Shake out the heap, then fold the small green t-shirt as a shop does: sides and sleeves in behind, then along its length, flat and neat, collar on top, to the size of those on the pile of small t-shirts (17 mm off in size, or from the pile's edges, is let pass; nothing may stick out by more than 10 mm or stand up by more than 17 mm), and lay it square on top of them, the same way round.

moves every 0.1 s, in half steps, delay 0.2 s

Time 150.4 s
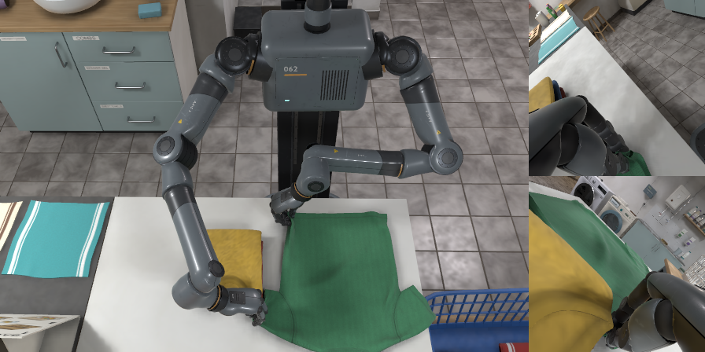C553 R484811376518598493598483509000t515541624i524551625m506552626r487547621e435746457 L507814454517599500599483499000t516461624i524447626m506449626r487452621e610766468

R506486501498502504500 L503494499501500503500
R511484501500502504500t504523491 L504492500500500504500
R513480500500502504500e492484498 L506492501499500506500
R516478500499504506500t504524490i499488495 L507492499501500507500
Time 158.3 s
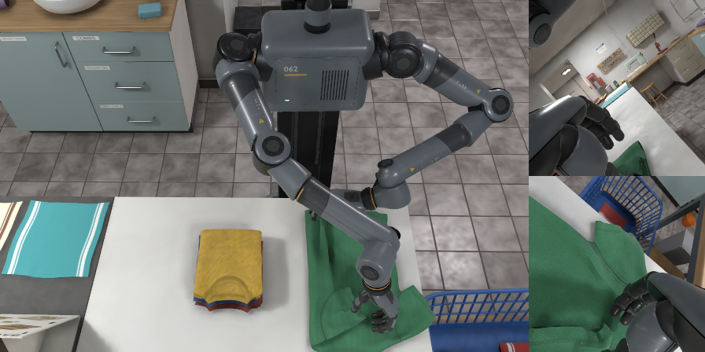C553 R556809375455589489588541475042t517517624i526576625m506576624r485576621e497736447 L532810454450587501587550499042t517482624i526424625m506424625r485424621e645750498

R508462502 L513462500
R507458504 L518456500
R504454505500502500500 L525454500500500496500
R501452503501506498500 L529454497501498489500
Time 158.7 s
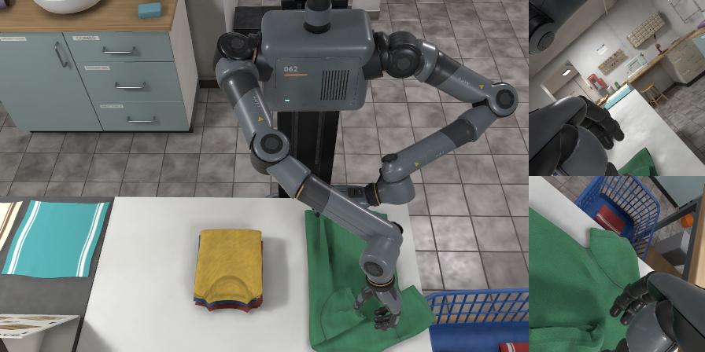C553 R558803375455589489588541475042t517517624i526576625m506576624r485576621e496733446 L535803454450587501587550499042t517482624i526424625m506424625r485424621e647746499

R497452505502512496500 L533456493502494483500
R492456507505516496500 L530460491503496481500e513452505
R490466506504514497500 L511468497501502485500e496542534
R490478506502510496500 L510478494501500489500e469636576
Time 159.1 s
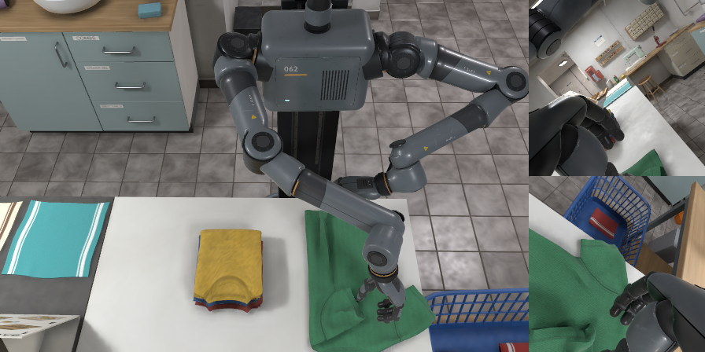C553 R558793377456590493587540470042t517517624i526576625m506576624r485576621e491729444 L542794453458591500591541502042t517482624i526424625m506424625r485424621e651734500

R492484507501506498500 L520484488501494489500e433676591
R492484507503506499500 L525488486501494489500e399672580
R493484505504508497500 L520490488501494489500e372650557
R483480507502510496500 L523486483501494485500e384608522
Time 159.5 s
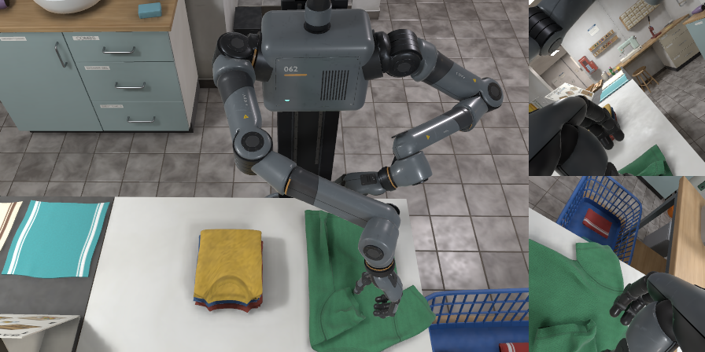C553 R556788378457590497585539465042t517517624i526576625m506576624r485576621e486727442 L546789451466594500594533504042t517482624i526424625m506424625r485424621e645755513

R470470514503514495500 L533474472502494479500e444546477
R461462518506518494500 L543466462504492475500e498502444
R455464521507520495500 L550466454502492474500
R448466525505520496500e428488498 L552470449502494474500
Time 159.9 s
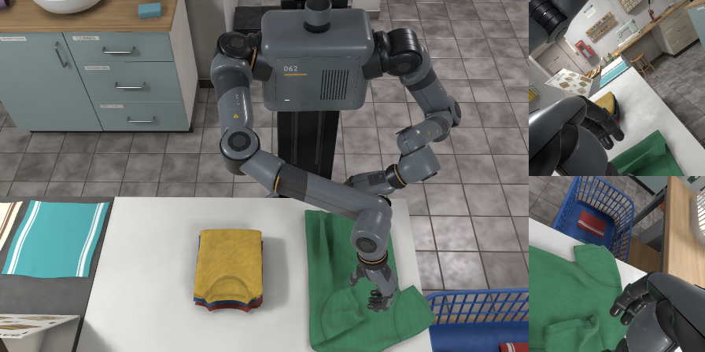C553 R551782381461592503583537458042t517517624i526576625m506576624r485576621e479726441 L553784446478598500597522510042t517482624i526424625m506424625r485424621e624778519

R442468528505520496500 L552472444502494474500
R434470531507520495500 L553476438502492476500
R426474533507520495500 L556478433502492476500
R420478535506520494500 L557482431503492477500
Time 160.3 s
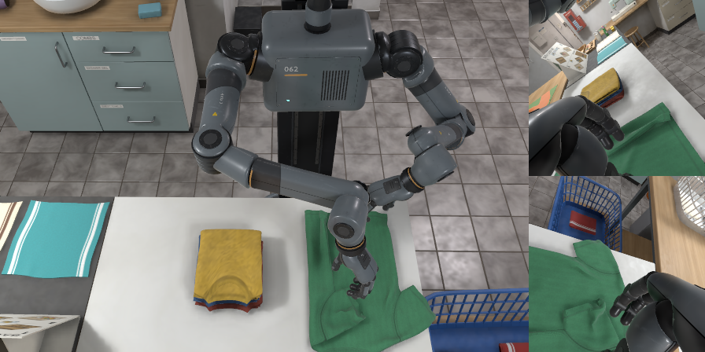C553 R540775387465593512577535447042t517517624i526576625m506576624r485576621e463724441 L566778434497600502599502515042t517482624i526424625m506424625r485424621e629773504

R420484535506518494500 L556486433503492477500e521448443
R426488533506516497500 L553490435502494479500e526440451
R432492530506514497500 L548492440500494482500
R441496525505512498500 L542496450499494486500
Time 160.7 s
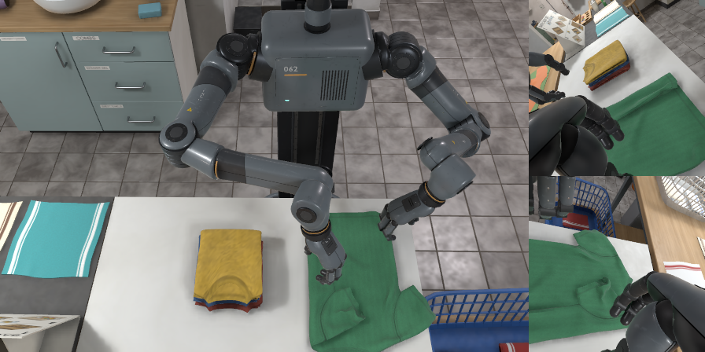C553 R523770394472594519571534438042t517517624i526576625m506576624r485576621e444724446 L579775419514599505597485521042t517482624i526424625m506424625r485424621e633763490

R452498522504510497500 L532498461499496488500
R467500514503506499500 L520500475500498491500
R486500506 L510500490
hold
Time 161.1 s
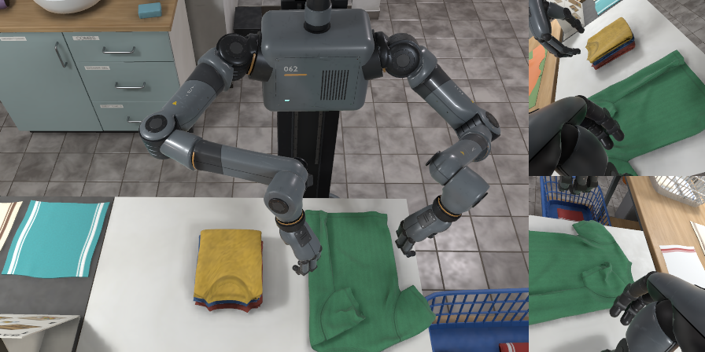C553 R511769399476594524566534433042t517517624i526576625m506576624r485576621e432724452 L587774409524597507594475524042t517482624i526424625m506424625r485424621e635755482

hold
L500500500
R504504497498498499500t500506500i500495500m500495500r501494500 L502500496499502502500
R508512493498494499500t500512500i499489500m500489500r501489500 L507500488497504505500
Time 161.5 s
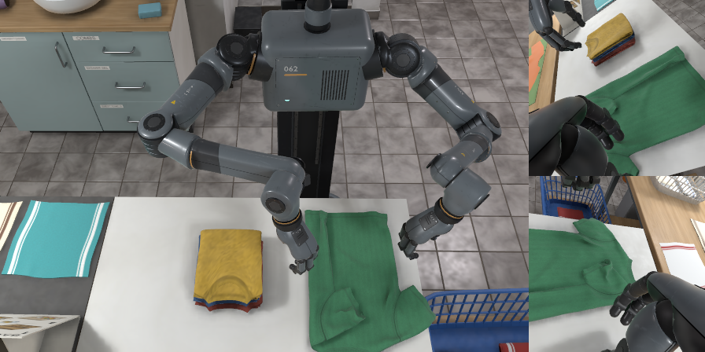C553 R511769400476594524566534433042t517517624i526576625m506576624r485576621e430724453 L588774409525597507594474524042t517482624i526424625m506424625r485424621e635755481

R517520489497488496500t500512500i499489500m500488500r501488500 L513504480495506509500
R527526483496484495500t500512500i499488500m500488500r501489500 L521508473493510512500
R532534478494480494500t500504499i500498500m500499500r500495500e523512487 L527510467492514514500
R537542477492478494500t501516495i499491497m500496498r500496500 L527514462491514518500
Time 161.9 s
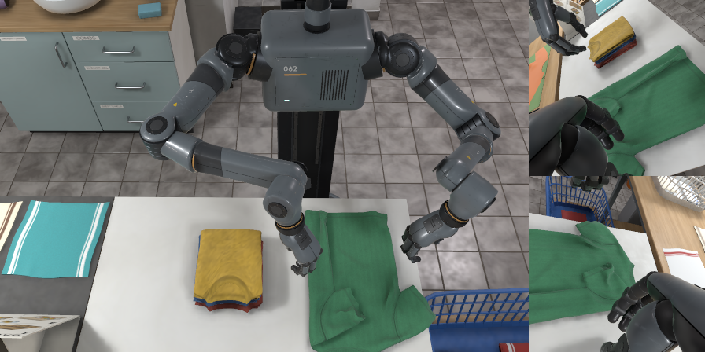C553 R513772398476595521571532437021t517528624i525565625m506565625r486565621e432725452 L590775405521598503596479521042t517482624i526424625m506424625r485424621e635755481

R538546475492476494500t500503500i500497500m500497500 L525516461490514519500
R540548476492474494500t501509497i499493498m500495499 L526520464489516517500
R540548476490474493500t502517493i499489496m500494498 L526520464489516517500
R540550476490476493500t500498500i500501500m500501500 L524524468490516519500
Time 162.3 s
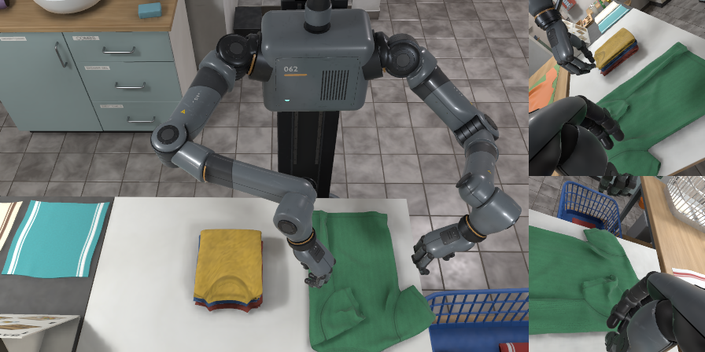C553 R521782392477597512582526448005t517538622i525558624m506560624r486560621e438729450 L595778397508600495599493511042t517482624i526424625m506424625r485424621e633756480

R541552474492476494500t501505499i500497500m500498500 L521526468491516518500
R541552474492476494500t500490504i500504502m500502502 L521526468493516517500
R541552474492480494500t500497502i500502501m500500501 L519528469497518519500
R541554474491484491500t499492503i500504501m500502501 L518532471500518518500
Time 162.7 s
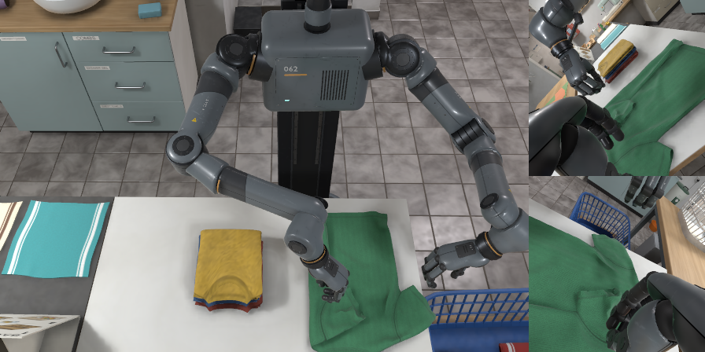C553 R531793386480598502591519463000t518543621i524555623m506558624r486560621e446735447 L600784389493599488600507499042t517482624i526424625m506424625r485424621e631756477

R538552475493486492500 L514534474500518516500
R534548479495490493500 L512534477500516513500
R527540483495492493500 L509530482500512509500
R520532488494494494500 L508522489501510507500
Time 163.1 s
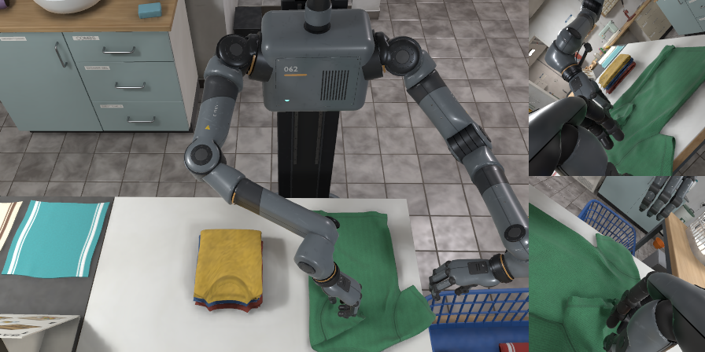C553 R539804380486599495596513474008t517535624i525559624m506559625r486560621e456741446 L603791383478597490597521485042t517482624i526424625m506424625r485424621e625753468

R514520491495496497500 L504512493500506504500
R506508497498498499500 L501506498
L500502500500500500500
hold
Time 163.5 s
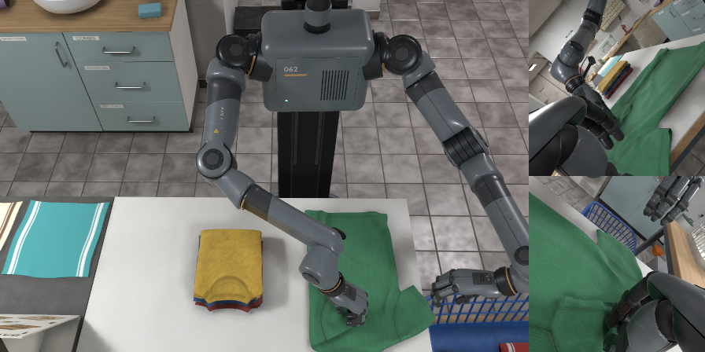C553 R544811377489599492597509477008t517535624i525559624m506559625r486560621e463744446 L604796381472596491594526479042t517482624i526424625m506424625r485424621e620749461

hold
hold
R504502500
R510504498
R516506495
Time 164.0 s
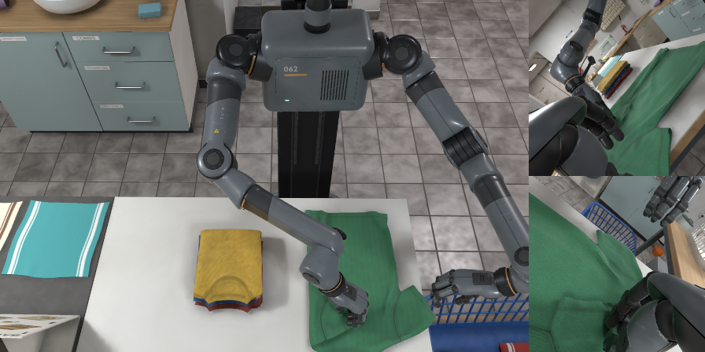C553 R544811377489599492597509477008t517535624i525559624m506559625r486560621e463744446 L604796381472596491594526479042t517482624i526424625m506424625r485424621e620749460

R521506495
R528504494
R533502493
R537500490
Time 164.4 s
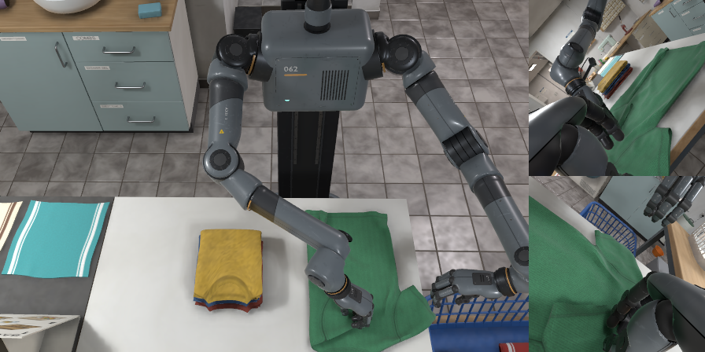C553 R548812377489599492597509477008t517535624i525559624m506559625r486560621e467745446 L604796381472596491594526479042t517482624i526424625m506424625r485424621e620749460

R539500491
R536498492
R529500493
R521498495
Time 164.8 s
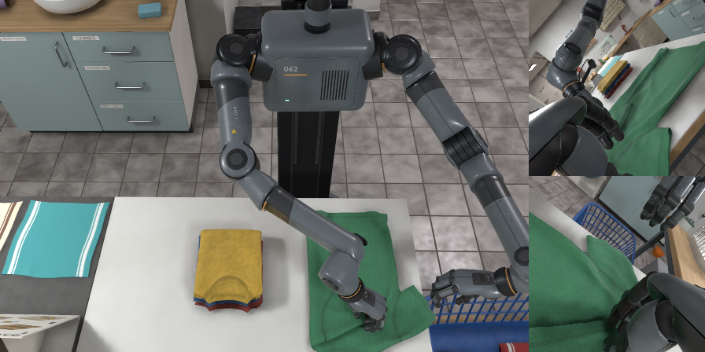C553 R556812375489599492597509477008t517535624i525559624m506559625r486560621e477744446 L604796381472596491594526479042t517482624i526424625m506424625r485424621e620749460

R514494499
R509486500
R505480503e492486494
R503470504
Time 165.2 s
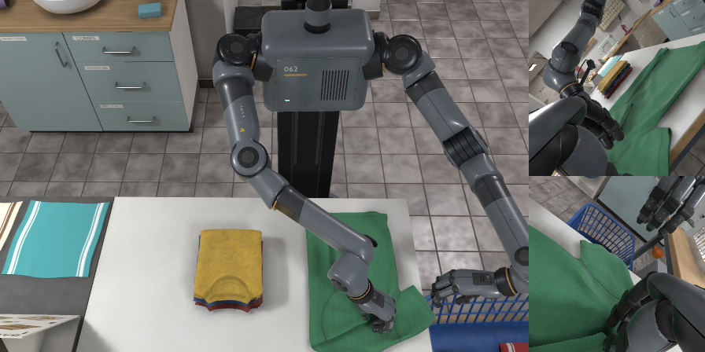C553 R560811374489599492597509477008t517535624i525559624m506559625r486560621e484742446 L604796381472596491594526479042t517482624i526424625m506424625r485424621e620749460

R503464504
R503464504
R502466505
R502472505
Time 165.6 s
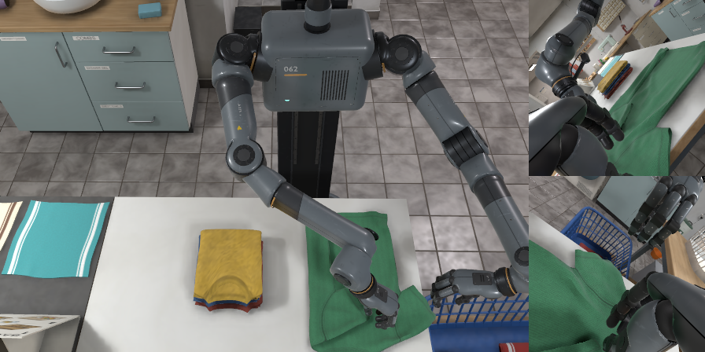C553 R561805375489599492597509477008t517535624i525559624m506559625r486560621e481740445 L604796381472596491594526479042t517482624i526424625m506424625r485424621e620749460

R500480504
R498490504
R499496502
hold
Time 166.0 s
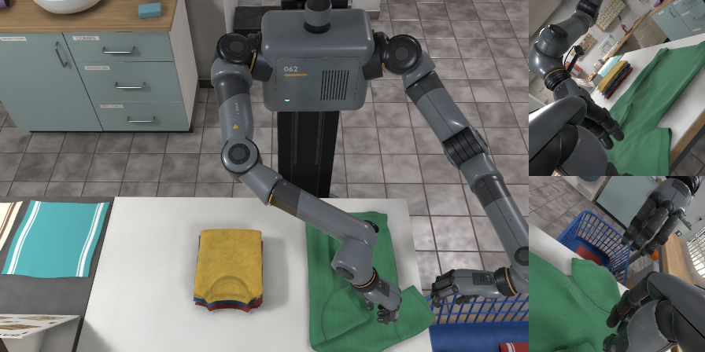C553 R561799375489599492597509477008t517535624i525559624m506559625r486560621e479738444 L604796381472596491594526479042t517482624i526424625m506424625r485424621e620749460

hold
R492496511
R482492522500498500500
R471488530 L499498502
R465486536503496499500
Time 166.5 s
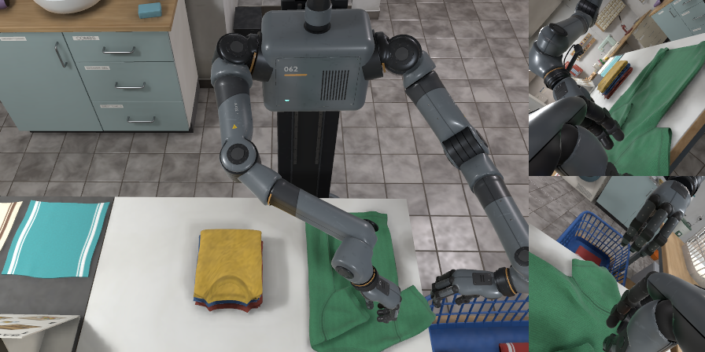C553 R561799376489599492597509477008t517535624i525559624m506559625r486560621e477738443 L604796381472596491594526479042t517482624i526424625m506424625r485424621e620749460

R460488545
R458486553503496499500
R455488560504494500500
R452488565504494500500e427496518
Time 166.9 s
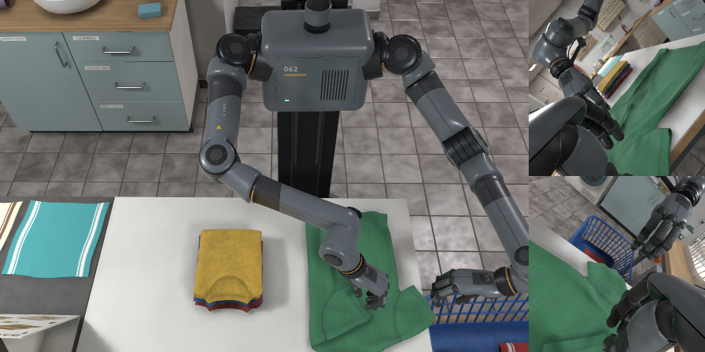C553 R553796384490599492598509480008t517535624i525559624m506559625r486560621e463739444 L604796381472596491594526479042t517482624i526424625m506424625r485424621e620749461

R453490568504494500500e427494522
R454494569504494500500
R459498569504494500500
R462498568504494500500 L500500500
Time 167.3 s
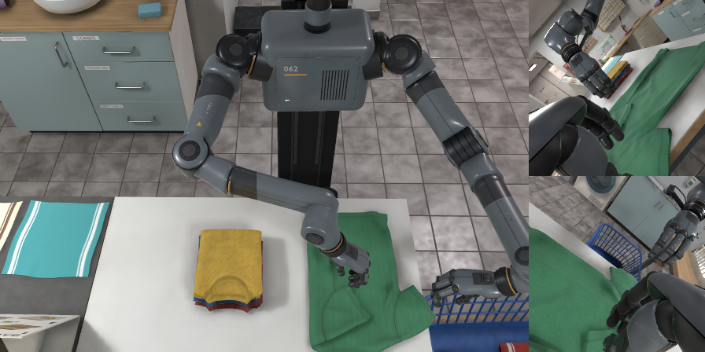C553 R543793398490599493598508484008t517535624i525559624m506559625r486560621e447739448 L604796381472596491594526479042t517482624i526424625m506424625r485424621e620749460

R465498570504494500500
R469500572504494500500
R470504577504494500500
R469508583504496500500
